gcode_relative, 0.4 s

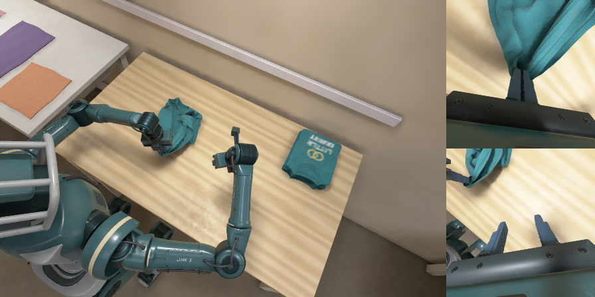R 455 -338 1010, 13 39 -91, 71 -67 -19, 50. L 429 -73 894, 5 -7 -100, 49 -87 8, 3. Base. Camera 109 -500 1844, 42 20 -89, 48 -88 3

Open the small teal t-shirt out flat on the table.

T1 G91 G1 X3.5 Y16.4 Z4.1 A-1.4 B-1.3 C2.9 S58.6
T2 G91 G1 X-37.5 Y22.2 Z1.7 A-2.3 B4.0 C8.4 S5.7
